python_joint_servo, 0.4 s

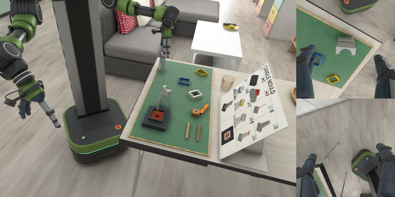R joints 14 11 83 37 -66 115, 600 -289 950, 13 -1 -99, -75 -66 -9, 126, tips 0 -75 146, 12 74 147, -12 74 147. L joints 40 -16 107 -36 -110 -65, 228 421 914, 0 0 -100, -95 32 0, 126, tips 0 74 146, 12 -73 147, -12 -73 147. Torso joints 800. Base. Camera 1228 -200 1518, -67 36 -65, 43 90 6
right.servo_j([0.252, 0.186, 1.452, 0.644, -1.149, 2.014])
right.gripper.move(0.126)
right.move_thumb(0.000, -0.075, 0.146)
right.move_index(0.012, 0.074, 0.147)
right.move_middle(-0.012, 0.074, 0.147)
left.servo_j([0.697, -0.274, 1.860, -0.620, -1.922, -1.141])
left.gripper.move(0.126)
left.move_thumb(0.000, 0.074, 0.146)
left.move_index(0.012, -0.073, 0.147)
left.move_middle(-0.012, -0.073, 0.147)
torso.move(0.800)
base.move(0.000, 0.000, 0.000)

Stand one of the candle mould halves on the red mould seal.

left.servo_j([0.699, -0.266, 1.794, -0.609, -1.873, -1.106])
left.gripper.move(0.109)
left.move_thumb(0.000, 0.064, 0.146)
left.move_index(0.012, -0.063, 0.147)
left.move_middle(-0.012, -0.063, 0.147)
